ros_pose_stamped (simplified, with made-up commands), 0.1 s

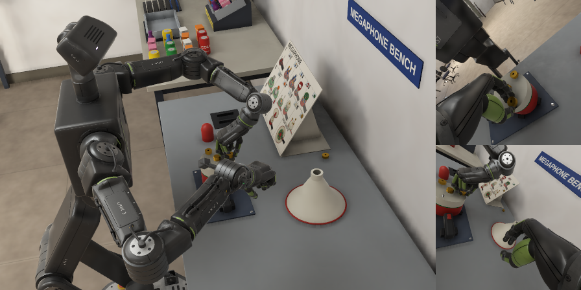R 448 -224 202, 15 15 -98, 70 68 21, 19, tips 15 30 124, 24 64 125, 6 64 125, -10 40 66, -21 39 59. L 417 71 120, -1 -1 -100, 100 -5 -1, 14, tips 11 -30 123, 25 -61 126, 6 -56 124, -10 -43 56, -22 -42 51. Base. Camera 226 -1281 1163, 9 80 -59, 98 -17 -8
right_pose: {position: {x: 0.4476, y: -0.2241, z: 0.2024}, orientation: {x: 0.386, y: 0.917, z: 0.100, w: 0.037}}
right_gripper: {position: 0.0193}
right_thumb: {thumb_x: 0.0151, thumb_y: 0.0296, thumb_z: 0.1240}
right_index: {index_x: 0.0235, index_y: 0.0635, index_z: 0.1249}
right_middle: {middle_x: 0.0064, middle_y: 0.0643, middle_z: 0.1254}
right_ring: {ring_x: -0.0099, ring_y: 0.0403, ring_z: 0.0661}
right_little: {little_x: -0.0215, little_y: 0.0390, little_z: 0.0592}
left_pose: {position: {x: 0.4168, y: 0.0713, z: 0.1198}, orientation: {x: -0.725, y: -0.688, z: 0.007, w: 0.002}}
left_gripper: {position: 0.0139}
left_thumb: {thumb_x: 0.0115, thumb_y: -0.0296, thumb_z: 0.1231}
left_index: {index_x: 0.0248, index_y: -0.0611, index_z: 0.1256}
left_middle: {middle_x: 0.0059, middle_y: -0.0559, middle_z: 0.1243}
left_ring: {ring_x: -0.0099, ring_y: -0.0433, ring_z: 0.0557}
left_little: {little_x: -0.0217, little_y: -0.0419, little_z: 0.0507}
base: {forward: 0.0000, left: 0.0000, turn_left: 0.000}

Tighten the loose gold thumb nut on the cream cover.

right_pose: {position: {x: 0.4476, y: -0.2236, z: 0.2025}, orientation: {x: 0.385, y: 0.917, z: 0.100, w: 0.037}}
right_gripper: {position: 0.0197}
right_thumb: {thumb_x: 0.0154, thumb_y: 0.0293, thumb_z: 0.1240}
right_middle: {middle_x: 0.0064, middle_y: 0.0642, middle_z: 0.1254}
right_ring: {ring_x: -0.0099, ring_y: 0.0404, ring_z: 0.0662}
right_little: {little_x: -0.0207, little_y: 0.0387, little_z: 0.0586}
left_pose: {position: {x: 0.4185, y: 0.0762, z: 0.1199}, orientation: {x: -0.730, y: -0.684, z: -0.001, w: 0.003}}
left_gripper: {position: 0.0218}
left_thumb: {thumb_x: 0.0175, thumb_y: -0.0246, thumb_z: 0.1231}
left_index: {index_x: 0.0248, index_y: -0.0651, index_z: 0.1257}
left_middle: {middle_x: 0.0059, middle_y: -0.0609, middle_z: 0.1243}
left_ring: {ring_x: -0.0100, ring_y: -0.0435, ring_z: 0.0556}
left_little: {little_x: -0.0213, little_y: -0.0419, little_z: 0.0506}
